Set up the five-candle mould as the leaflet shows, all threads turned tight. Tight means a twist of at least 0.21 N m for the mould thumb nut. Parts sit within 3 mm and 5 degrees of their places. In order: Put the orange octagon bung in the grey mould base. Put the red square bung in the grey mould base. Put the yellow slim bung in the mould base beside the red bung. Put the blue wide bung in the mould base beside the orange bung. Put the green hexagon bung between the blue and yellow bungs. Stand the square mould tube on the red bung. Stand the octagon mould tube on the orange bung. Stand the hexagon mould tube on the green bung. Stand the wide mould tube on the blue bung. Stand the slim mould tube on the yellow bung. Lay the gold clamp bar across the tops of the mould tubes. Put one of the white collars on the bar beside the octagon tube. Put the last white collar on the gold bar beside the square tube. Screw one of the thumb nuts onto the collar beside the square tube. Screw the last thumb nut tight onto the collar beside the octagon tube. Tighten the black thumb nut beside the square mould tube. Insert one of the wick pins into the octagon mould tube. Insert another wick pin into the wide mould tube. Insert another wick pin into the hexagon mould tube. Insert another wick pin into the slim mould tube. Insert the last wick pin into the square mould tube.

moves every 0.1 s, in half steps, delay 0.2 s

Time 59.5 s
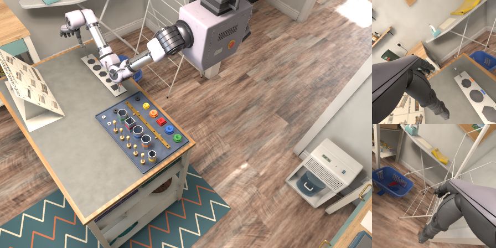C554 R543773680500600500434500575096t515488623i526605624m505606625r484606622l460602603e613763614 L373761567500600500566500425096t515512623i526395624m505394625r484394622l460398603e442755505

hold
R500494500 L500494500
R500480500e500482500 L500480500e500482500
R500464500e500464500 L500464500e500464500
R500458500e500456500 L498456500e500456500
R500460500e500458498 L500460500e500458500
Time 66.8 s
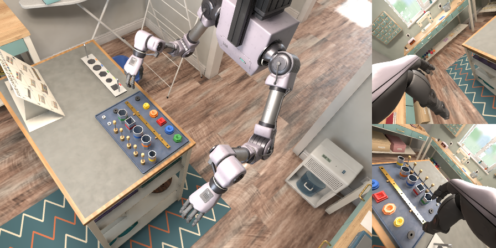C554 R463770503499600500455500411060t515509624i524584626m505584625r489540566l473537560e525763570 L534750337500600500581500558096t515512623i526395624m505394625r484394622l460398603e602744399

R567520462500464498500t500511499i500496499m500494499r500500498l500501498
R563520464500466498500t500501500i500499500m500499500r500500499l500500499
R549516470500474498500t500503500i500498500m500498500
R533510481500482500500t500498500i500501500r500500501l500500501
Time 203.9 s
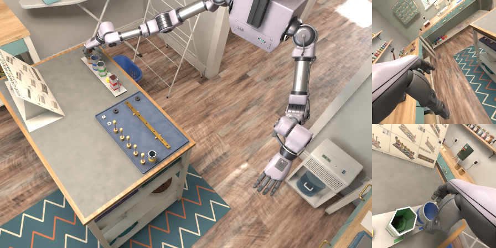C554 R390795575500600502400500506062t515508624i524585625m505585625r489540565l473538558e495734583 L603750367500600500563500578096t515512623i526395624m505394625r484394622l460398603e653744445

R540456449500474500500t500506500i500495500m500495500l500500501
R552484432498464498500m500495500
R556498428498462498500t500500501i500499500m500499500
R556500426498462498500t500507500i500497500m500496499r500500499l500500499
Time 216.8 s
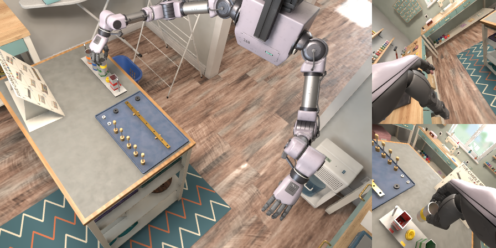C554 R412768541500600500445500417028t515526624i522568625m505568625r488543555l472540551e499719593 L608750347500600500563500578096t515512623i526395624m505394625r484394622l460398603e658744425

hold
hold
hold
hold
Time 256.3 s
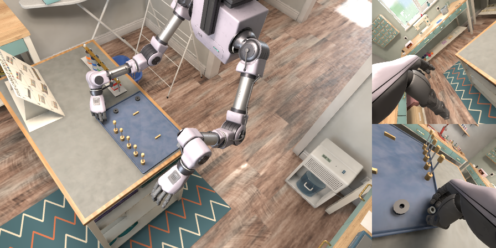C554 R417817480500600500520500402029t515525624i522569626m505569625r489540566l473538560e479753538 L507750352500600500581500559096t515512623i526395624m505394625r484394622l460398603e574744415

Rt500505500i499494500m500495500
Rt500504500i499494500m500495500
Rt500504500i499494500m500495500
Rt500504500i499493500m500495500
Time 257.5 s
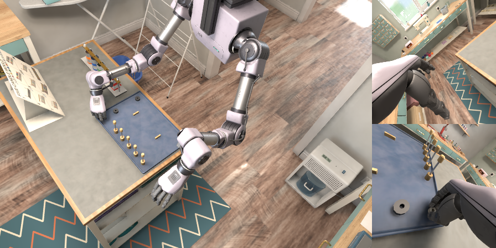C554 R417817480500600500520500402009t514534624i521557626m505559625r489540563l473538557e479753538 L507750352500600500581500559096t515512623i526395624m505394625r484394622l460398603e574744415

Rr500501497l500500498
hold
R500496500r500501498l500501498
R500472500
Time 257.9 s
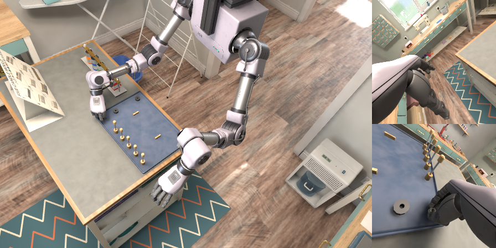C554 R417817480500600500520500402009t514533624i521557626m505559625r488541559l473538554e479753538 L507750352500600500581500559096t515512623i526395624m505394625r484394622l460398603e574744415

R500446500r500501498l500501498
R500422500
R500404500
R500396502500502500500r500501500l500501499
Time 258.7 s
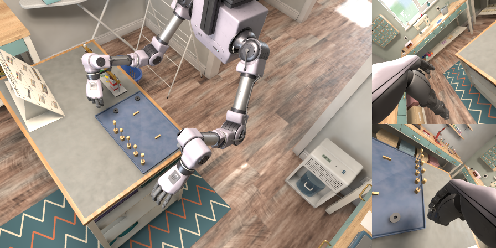C554 R417787482499600500516500401009t514534624i521556626m505558625r488543556l472540551e480755540 L506750352500600500581500559096t515512623i526395624m505394625r484394622l460398603e574744415

R518492555500536498500
R518500557500536498500
R516502557500536500500
R516502557500536500500
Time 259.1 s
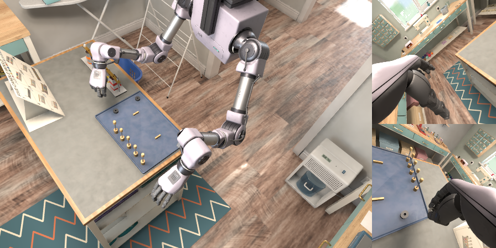C554 R421782494500600500490500400009t514534624i521556626m505558625r488543556l472540551e486761552 L507750352500600500581500559096t515512623i526395624m505394625r484394622l460398603e574744415

R518502555500534500500
R518500557500536500500
R518500559502536498500
R516498557502536498500
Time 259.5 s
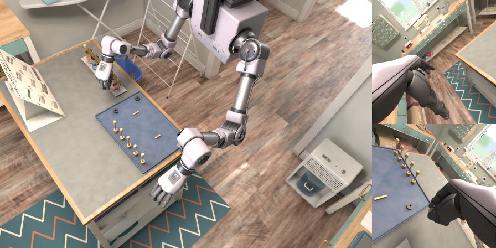C554 R425782506499600499464499407009t514534624i521556626m505558625r488543556l472540551e494765565 L507750352500600500581500559096t515512623i526395624m505394625r484394622l460398603e574744415

R516498555500536500500
R518502557500536500500
R518504555500534500500
R514506546500528500500
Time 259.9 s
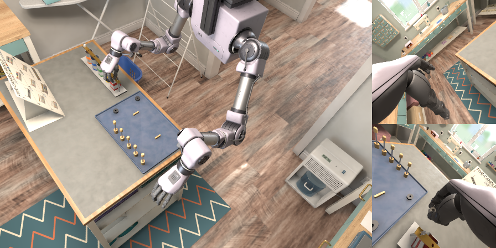C554 R428782519500600500439500421009t514534624i521556626m505558625r488543556l472540551e502766579 L507750352500600500581500559096t515512623i526395624m505394625r484394622l460398603e574744415

R509510534500522500500
R505510518502512500500
R502510506
R500506500
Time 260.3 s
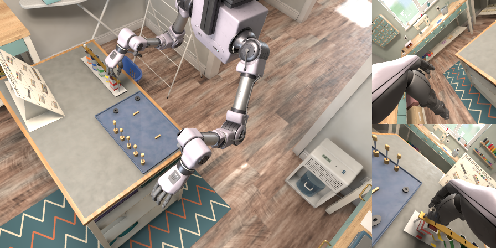C554 R431783528500600499425500434009t514534624i521556626m505558625r488543556l472540551e508765590 L507750352500600500581500559096t515512623i526395624m505394625r484394622l460398603e574744415

R500504500500500500500
hold
hold
R500504500496500500500
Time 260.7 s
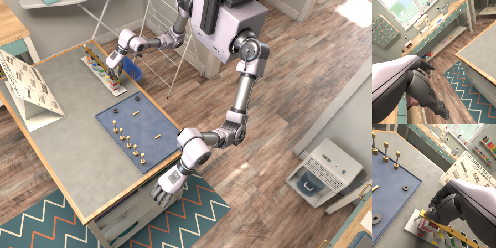C554 R431785528500600500424500435009t514534624i521556626m505558625r488543556l472540551e509765590 L507750352500600500581500559096t515512623i526395624m505394625r484394622l460398603e574744415

R502508500494500498500
R502512500496500498500t503515495m500494498
R500512498
R500514500
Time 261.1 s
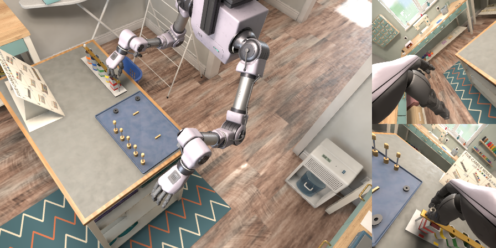C554 R431786528501600497424499435009t514534624i521556626m505559625r488543556l472540551e510764592 L507750352500600500581500559096t515512623i526395624m505394625r484394622l460398603e574744415

R500512500
R500508500t502513496i500494498m500492496
hold
hold
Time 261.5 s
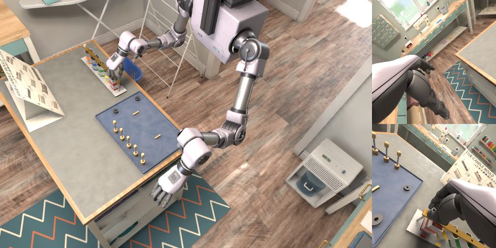C554 R432788528501600497424498435006t516535624i521554625m505560626r488543556l472540551e511765592 L507750352500600500581500559096t515512623i526395624m505394625r484394622l460398603e574744415

Rt499512496
R500502500
R500512500
R498522502
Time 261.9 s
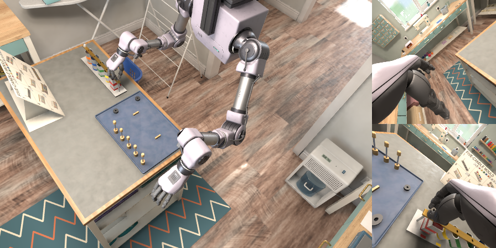C554 R432789528501600497424498435006t516535624i521554625m505559625r488543556l472540551e511765592 L507750352500600500581500559096t515512623i526395624m505394625r484394622l460398603e574744415

R498522502
R498516502
hold
R498502502
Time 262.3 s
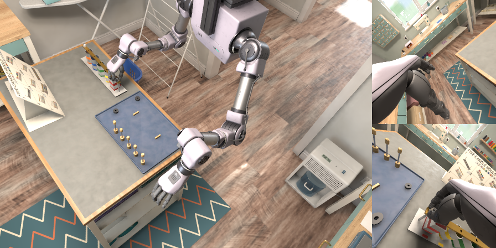C554 R432793528501600497424499435006t516535624i521554625m505559625r488543556l472540551e513765591 L507750352500600500581500559096t515512623i526395624m505394625r484394622l460398603e574744415

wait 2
R498502502t499506498i500498499m500496498
Rt500501500i500499500m500499500
R498500502t500499500i500501500m500501500
hold
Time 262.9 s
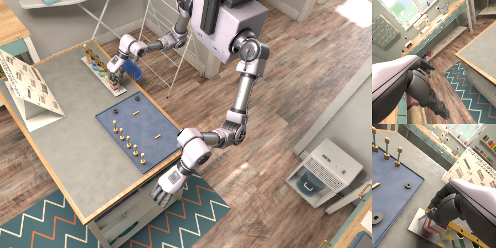C554 R432793528501600497424498435007t516535624i521554625m505559625r488543556l472540551e513765591 L507750352500600500581500559096t515512623i526395624m505394625r484394622l460398603e574744415

Ri500501500m500501500
Rt500499500i500502500m500501500
Rt500495500i501506500m500505500
Rt499490500i501514500m500509500r500498504l500499504
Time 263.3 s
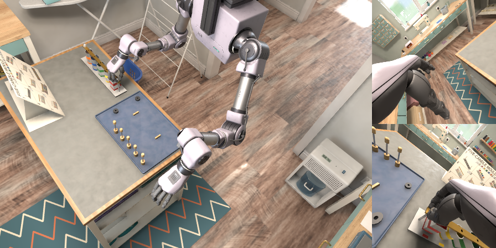C554 R432793528501600497424499435010t516533624i521555625m505561625r488543556l472540551e513765591 L507750352500600500581500559096t515512623i526395624m505394625r484394622l460398603e574744415

Ri501514500m500506500r500497506l501498505
Rt499497500i501507500m500502500r500497507l501498506
Rt500501500i500501500r500499505l500499504
R500488500i500498500r500500504l500500503
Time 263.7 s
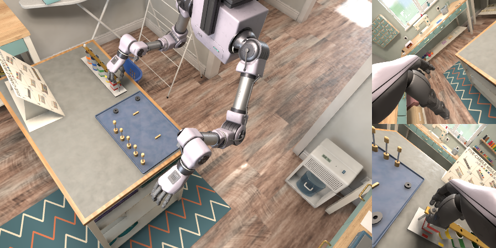C554 R431793528501600497424499435028t515525624i522568625m505569625r488541560l473538554e513765591 L506750352500600500581500559096t515512623i526395624m505394625r484394622l460398603e574744415

R500470500
R494454494500504500500l500500501
R487450484500510500500t500499500i500501500m500501500
R477462471502518500500t500495500i500505500m500505500
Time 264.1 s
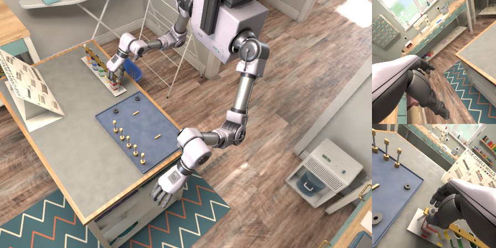C554 R431790528501600497424498435027t515526624i522568625m505568625r489540566l473538559e512765592 L507750352500600500581500559096t515512623i526395624m505394625r484394622l460398603e574744415

R469482461504524500500t500494500i501506500m500506500
R469498459504524500500
R473500465504522502500
R483500477504516502500
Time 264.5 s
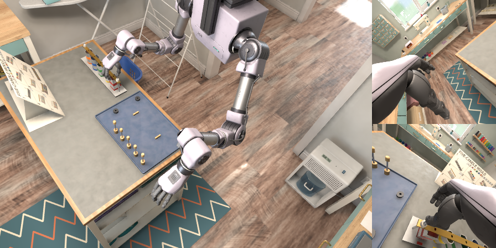C554 R427782523500600498417499445035t515522624i523572625m505572625r489540566l473537559e508768577 L507750352500600500581500559096t515512623i526395624m505394625r484394622l460398603e574744415

R494500490
hold
hold
hold
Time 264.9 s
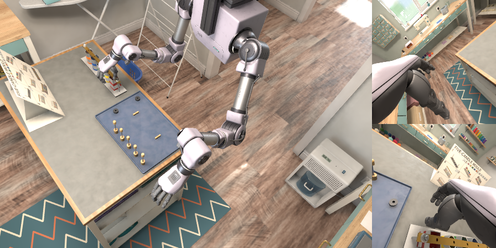C554 R423782517500600500411500455039t515520624i523574625m505574625r489540566l473537559e508769563 L507750352500600500581500559096t515512623i526395624m505394625r484394622l460398603e574744415

B495504500
B485511500
B473521500
B463529500
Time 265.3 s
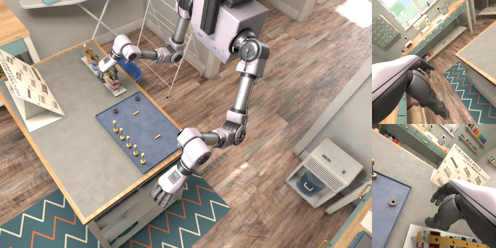C554 R423782517499600500411500455039t515520624i523574625m505574625r489540566l473537559e509769563 L507749352500600500581500559096t515512623i526395624m505394625r484394622l460398603e575744415

B458533500
B457533500
B461530500
B470523500
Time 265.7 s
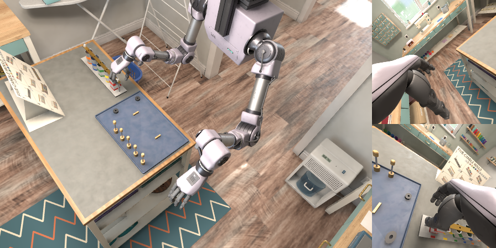C554 R442782517500600500411500455039t515520624i523574625m505574625r489540566l473537559e528769562 L526750352500600500581500559096t515512623i526395624m505394625r484394622l460398603e593744414

B482514500
hold
hold
hold
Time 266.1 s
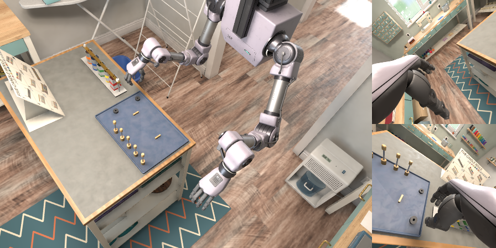C554 R460782516500600500411500455039t515520624i523574625m505574625r489540566l473537559e545769562 L544750351500600500581500559096t515512623i526395624m505394625r484394622l460398603e611744414

hold
hold
hold
R504528500
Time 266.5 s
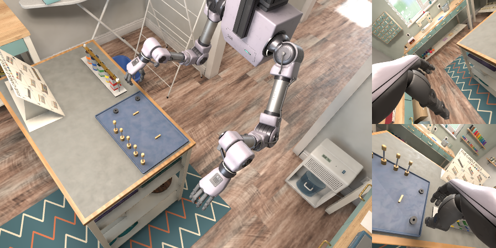C554 R459782516500600500411500455039t515520624i523574625m505574625r489540566l473537559e545769562 L543750351500600500581500559096t515512623i526395624m505394625r484394622l460398603e611744414

R506556498
R504576498
R500584500
R500576500
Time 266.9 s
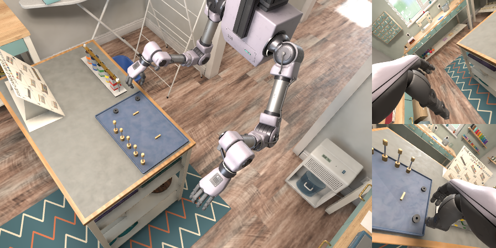C554 R460790516500600500411500455039t515520624i523574625m505574625r489540566l473537559e548769562 L543750351500600500581500559096t515512623i526395624m505394625r484394622l460398603e611744414

R502564500
R500546500
R500530500
R500516500
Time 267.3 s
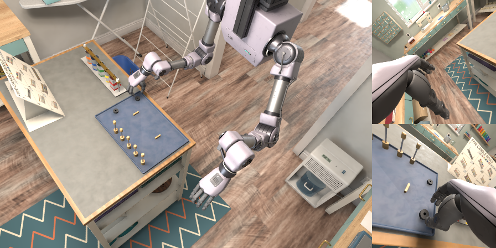C554 R460806516500600500411500455039t515520624i523574625m505574625r489540566l473537559e552770564 L543750351500600500581500559096t515512623i526395624m505394625r484394622l460398603e611744414

R500510500
hold
hold
hold
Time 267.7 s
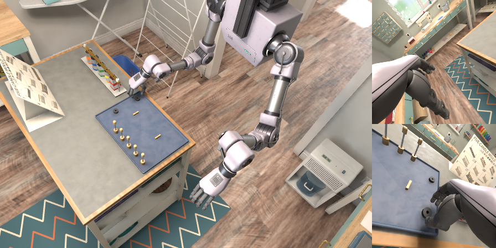C554 R460810516500600500411500455039t515520624i523574625m505574625r489540566l473537559e553770564 L543750351500600500581500559096t515512623i526395624m505394625r484394622l460398603e611744414

hold
hold
hold
R498498500
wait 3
R502518500
R502534500
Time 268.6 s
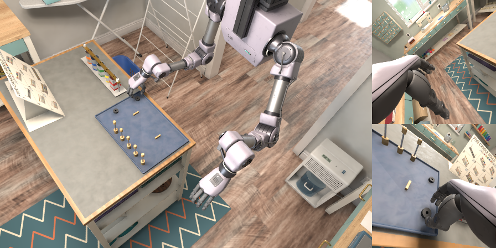C554 R459809516500600500411500455039t515520624i523574625m505574625r489540566l473537559e552770564 L543750351500600500581500559096t515512623i526395624m505394625r484394622l460398603e611744414

R502536500
R500528500
R500516500
hold
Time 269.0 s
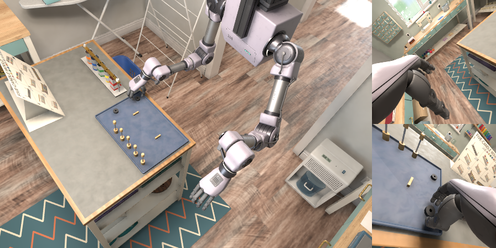C554 R460815516500600500411500455039t515520624i523574625m505574625r489540566l473537559e553770564 L543750351500600500581500559096t515512623i526395624m505394625r484394622l460398603e611744414

R500500500
Rt500502500i500499500m500498500
Rt500505500i500496500m500495500
Rm500495500
Rt500504500i500496500m500495500
